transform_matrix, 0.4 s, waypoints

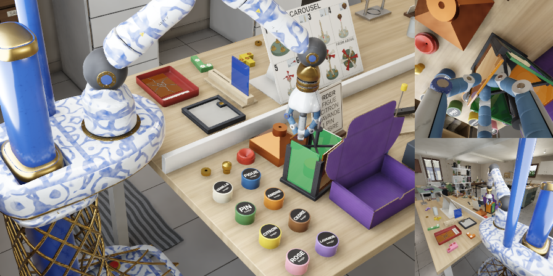R 482 -308 147, 0 -1 -100, 18 -98 1, 7, tips 0 -13 145, 8 7 146, -8 7 145. Base. Camera -476 -1129 1043, 49 64 -60, 80 -60 2
matrix: 0.983 0.181 -0.002 0.482 0.181 -0.983 -0.015 -0.308 -0.005 0.014 -1.000 0.147; gripper: 0.007; thumb: 0.000 -0.013 0.145; index: 0.008 0.007 0.146; middle: -0.008 0.007 0.145
base: 0.000 0.000 0.000

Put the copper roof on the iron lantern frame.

matrix: 0.986 0.168 0.005 0.484 0.168 -0.986 -0.010 -0.302 0.003 0.010 -1.000 0.214; gripper: 0.060; thumb: 0.000 -0.039 0.147; index: 0.034 0.020 0.147; middle: -0.034 0.019 0.146
